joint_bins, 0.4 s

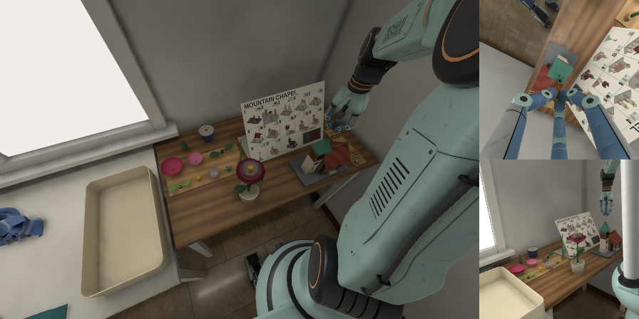R joints 36 11 108 4 56 -41, 347 -254 307, -1 -1 -100, 100 5 -1, 1, tips 0 -11 147, 6 4 146, -6 4 146. Torso joints 286. Base. Camera 38 189 763, 52 -17 -84, -31 -95 0

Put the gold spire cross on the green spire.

126 129 132 128 123 130 0 128 128 128 128 128 128 128 128 128 128 128 128 128
